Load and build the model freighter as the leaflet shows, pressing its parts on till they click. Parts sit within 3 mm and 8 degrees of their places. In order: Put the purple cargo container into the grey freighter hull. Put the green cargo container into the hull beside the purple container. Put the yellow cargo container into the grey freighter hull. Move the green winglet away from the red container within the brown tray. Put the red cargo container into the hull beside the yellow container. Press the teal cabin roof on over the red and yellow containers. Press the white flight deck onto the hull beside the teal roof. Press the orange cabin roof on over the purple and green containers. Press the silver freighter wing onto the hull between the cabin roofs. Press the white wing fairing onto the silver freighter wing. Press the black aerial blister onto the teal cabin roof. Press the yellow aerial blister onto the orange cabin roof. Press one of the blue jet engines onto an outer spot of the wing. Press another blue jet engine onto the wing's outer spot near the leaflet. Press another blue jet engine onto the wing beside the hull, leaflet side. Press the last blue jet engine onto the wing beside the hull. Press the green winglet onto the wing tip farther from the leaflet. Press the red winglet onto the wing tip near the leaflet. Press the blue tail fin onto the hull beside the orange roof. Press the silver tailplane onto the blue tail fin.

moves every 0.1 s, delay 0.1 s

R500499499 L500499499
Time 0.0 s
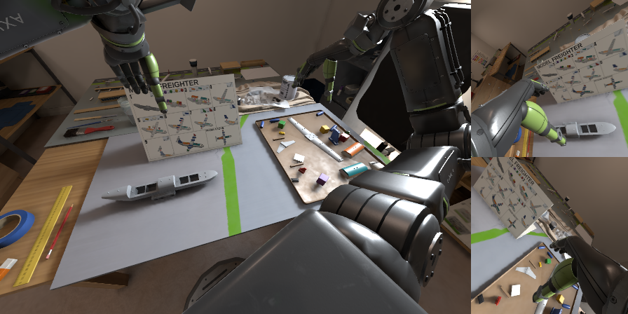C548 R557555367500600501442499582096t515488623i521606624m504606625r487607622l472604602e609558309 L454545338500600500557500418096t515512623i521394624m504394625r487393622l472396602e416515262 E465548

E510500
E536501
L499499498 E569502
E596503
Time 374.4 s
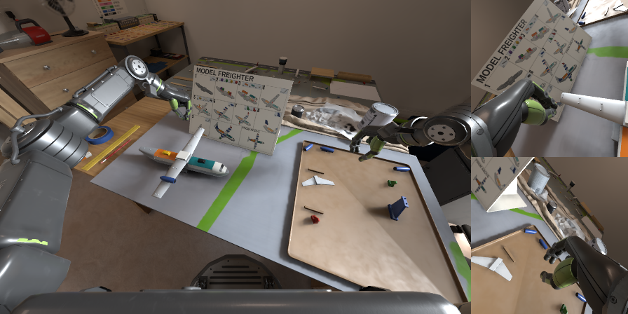C549 R606595339500600499497501600024t515527624i524566626m506566626r491540566l478539559e635551244 L448595386500600500415500448000t515458624i524450625m506450625r490458560l479460555e407556304 E500549

R561498505
R560498506500501499500
R560499506
R560499506500501499500
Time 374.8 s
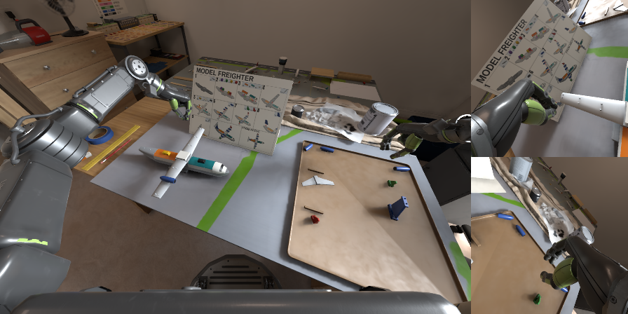C549 R633595342499600500499500600024t515527624i524566626m506566626r491540566l478539559e635551242 L448595387500600500415500448000t515458624i524450625m506450625r490458560l479460555e407556304 E500549

R560500505500502499500
R553507504e497502524
R544516503e496503525
R528523502501501499500e497504518
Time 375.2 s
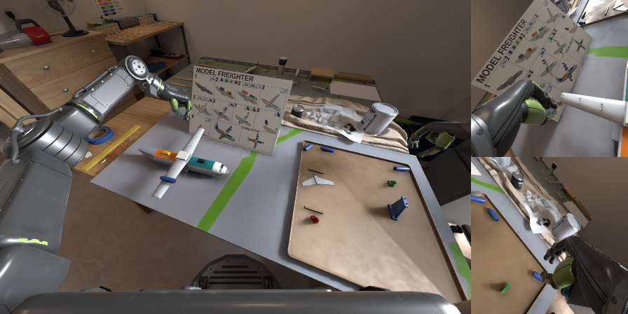C549 R659598344499600499501501600024t515527624i524566626m506566626r491540566l478539559e633553251 L448595386500600500415500448000t515458624i524450625m506450625r490458560l479460555e407556304 E500549

R513528501
R504525499
R500520499
R499510499
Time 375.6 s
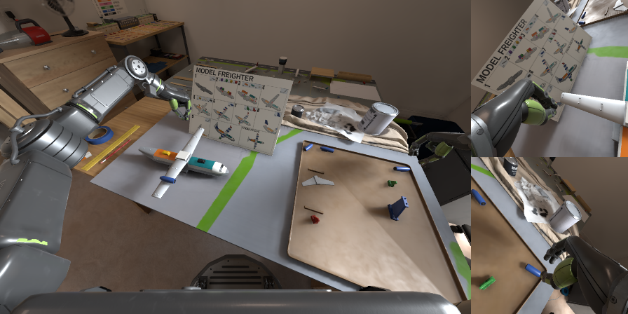C549 R667609345499600500501500600024t515527624i524566626m506566626r491540566l478539559e632555256 L448595386500600500415500448000t515458624i524450625m506450625r490458560l479460555e407556304 E500549

hold
hold
hold
hold
hold
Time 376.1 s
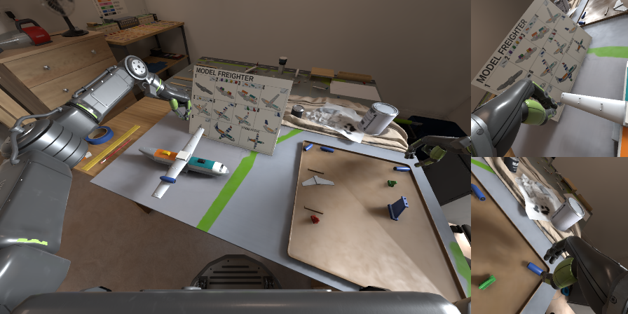C549 R667612345500600500502500600024t515527624i524566626m506566626r491540566l478539559e632555256 L448595386500600500415500448000t515458624i524450625m506450625r490458560l479460555e407556304 E500549

hold
R497498499
hold
R498498499
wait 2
R499506499
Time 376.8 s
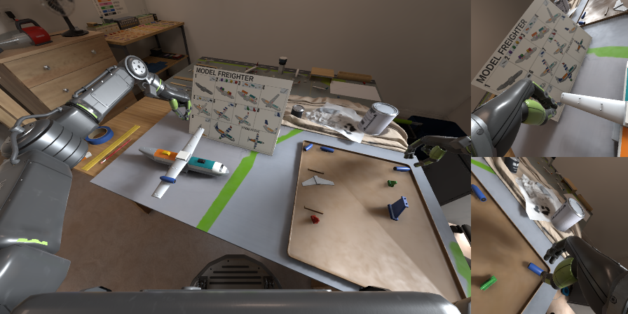C549 R666612345500600500502500600024t515527624i524566626m506566626r491540566l478539559e632555256 L448595386500600500415500448000t515458624i524450625m506450625r490458560l479460555e407556304 E500549

R499514499500501500500
R499519499
R498520499500501500500
R499517499
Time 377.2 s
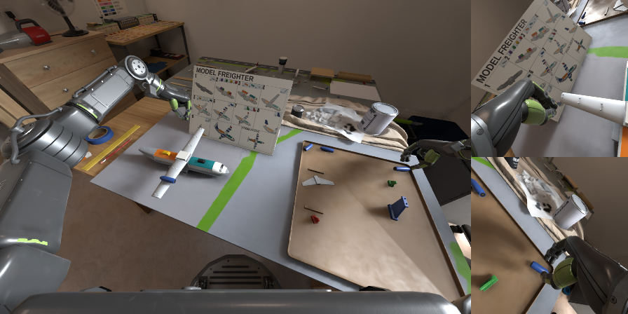C549 R666617345500600500502500600024t515527624i524566626m506566626r491540566l478539559e632557257 L448595386500600500415500448000t515458624i524450625m506450625r490458560l479460555e407556304 E500549

R499512499
R499505499
hold
hold
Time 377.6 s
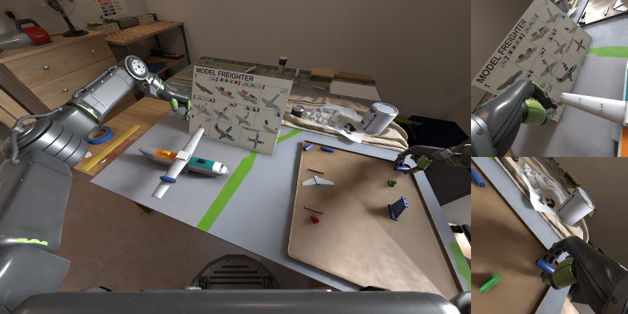C549 R666624345499600500503500600024t515527624i524566626m506566626r491540566l478539559e631559258 L448595386500600500415500448000t515458624i524450625m506450625r490458560l479460555e407556304 E500549

Rt500506500i500494500m500494500
R499499499
Rt500505500i500493500m500494500
Rt500500499i500497500
Rt501505498i499496498m500497498
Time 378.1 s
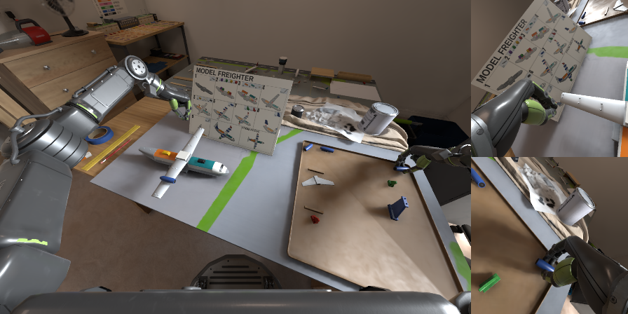C549 R666624345500600500503500600014t515532625i524561626m507561626r491540566l478539559e631559258 L448595386500600500415500448000t515458624i524450625m506450625r490458560l479460555e407556304 E500549

Rt501511497i499495498m500496498r499500497l501501498
R499498499t502515496i499494498m499495498
R499494500m499495498r500500497l501501497
R499490500t501513496r500500497
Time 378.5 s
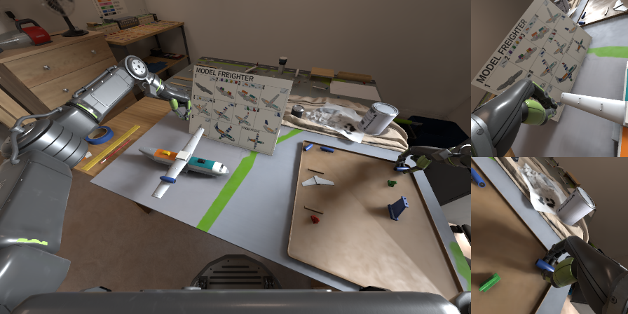C549 R666624345500600500503500600012t515533624i524560626m507560625r490541564l479539557e631559258 L448595386500600500415500448000t515458624i524450625m506450625r490458560l479460555e407556304 E500549

R499484499i499493497m500494497l500500498
R499478499r500500497l500500498
R499469499
R499461499r500501497l500501498
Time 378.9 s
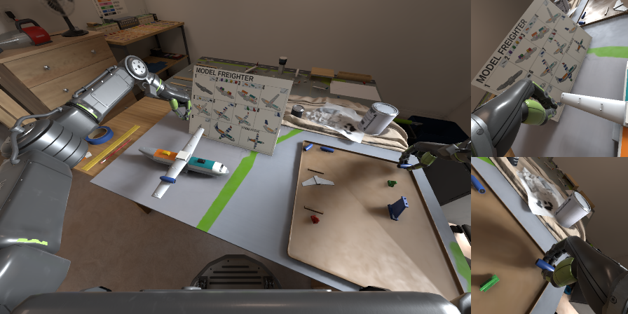C549 R666618345500600500503500600012t515533624i524560625m506560625r490540561l479540555e632557256 L448595386500600500415500448000t515458624i524450625m506450625r490458560l479460555e407556304 E500549

R499458500
R499460500
R499469499i498493498r500501498l500501498
R499478499
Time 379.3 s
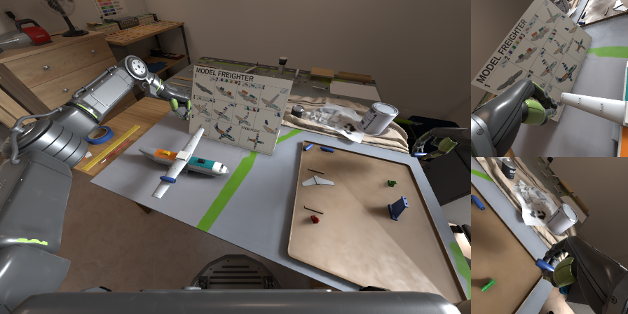C549 R666601345500600500503500600012t515533624i524560625m506560625r490541558l478541553e632553255 L448595386500600500415500448000t515458624i524450625m506450625r490458560l479460555e407556304 E500549

R500488499
hold
hold
hold
